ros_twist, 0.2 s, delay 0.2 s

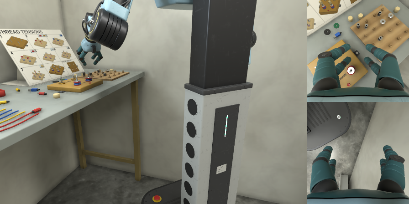R 133 -260 528, 22 -1 -98, 88 -42 20, 112, tips 19 -66 131, 19 66 131, -19 66 131, -19 -66 131. L 419 351 955, 64 7 -76, 11 -99 0, 34, tips 19 25 131, 19 -25 131, -19 -25 131, -19 24 131. Base. Camera -653 503 1076, 86 -40 -31, -42 -91 -1

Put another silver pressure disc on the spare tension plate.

right_twist: {linear: {x: 0.000, y: 0.000, z: 0.000}, angular: {x: 0.00, y: 0.00, z: 0.00}}
right_gripper: {position: 0.112}
right_thumb: {thumb_x: 0.000, thumb_y: 0.000, thumb_z: 0.000}
right_index: {index_x: 0.000, index_y: 0.000, index_z: 0.000}
right_middle: {middle_x: 0.000, middle_y: 0.000, middle_z: 0.000}
right_ring: {ring_x: 0.000, ring_y: 0.000, ring_z: 0.000}
left_twist: {linear: {x: 0.234, y: -0.122, z: -0.025}, angular: {x: -0.03, y: 0.02, z: -0.55}}
left_gripper: {position: 0.034}
left_thumb: {thumb_x: 0.000, thumb_y: 0.000, thumb_z: 0.000}
left_index: {index_x: 0.000, index_y: 0.000, index_z: 0.000}
left_middle: {middle_x: 0.000, middle_y: 0.000, middle_z: 0.000}
left_ring: {ring_x: 0.000, ring_y: 0.000, ring_z: 0.000}
cmd_vel: {linear: {x: 0.000, y: 0.000}, angular: {z: 0.00}}
